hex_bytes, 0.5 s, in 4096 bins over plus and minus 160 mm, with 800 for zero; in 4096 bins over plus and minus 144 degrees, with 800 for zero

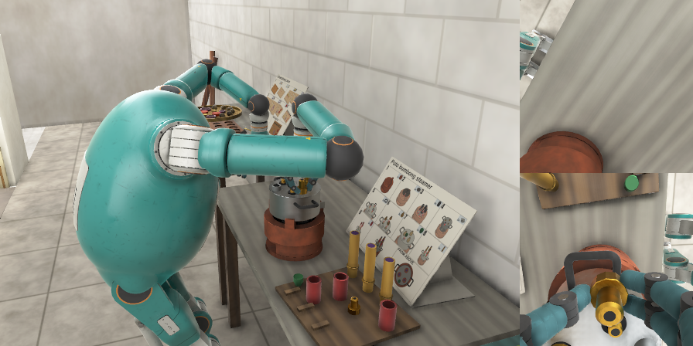R 114 516 1190, -2 100 -1, -95 -2 -31, 23, tips 0 -20 145, 12 19 146, -12 20 146. L -11 579 1503, 0 100 2, 67 -1 74, 126, tips 0 95 132, 12 -93 134, -12 -93 134. Base. Camera 769, -1 37 93, 100 2 0

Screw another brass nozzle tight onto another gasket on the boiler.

33080464A7FF808686F01800800800800800800800800800800800800800800800000800800800800800800800800800800800800
